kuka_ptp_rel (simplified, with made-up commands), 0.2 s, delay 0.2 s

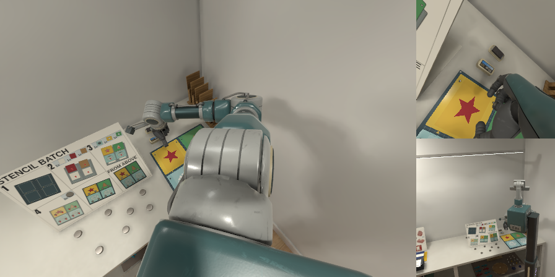R joints -14 56 1 101 43 -76 53, 365 -428 113, -32 25 -91, 67 -62 -40, 32, tips 16 15 109, 16 80 113, 6 44 74, -10 40 66, -22 39 60. Torso joints 877. Base. Head -77 57. Camera 66 -75 785, 13 -53 -84, -97 -23 0

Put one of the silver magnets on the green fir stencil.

PTP_REL {A1 0.49, A2 -6.00, A3 -6.37, A4 4.48, A5 -13.13, A6 -1.42, A7 6.06}
GRIP(26.7)
SET_index({index_x -0.2, index_y -0.6, index_z -0.9})
